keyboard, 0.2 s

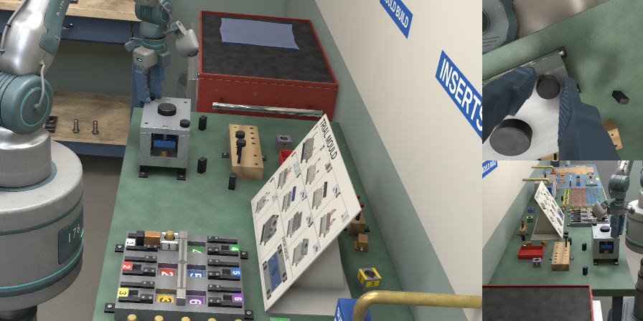R -154 813 1816, 5 100 7, 58 -8 81, 32. Base. Camera 967, 5 48 88, 99 -11 0

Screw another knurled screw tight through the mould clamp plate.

> a7 r1 w3 q26
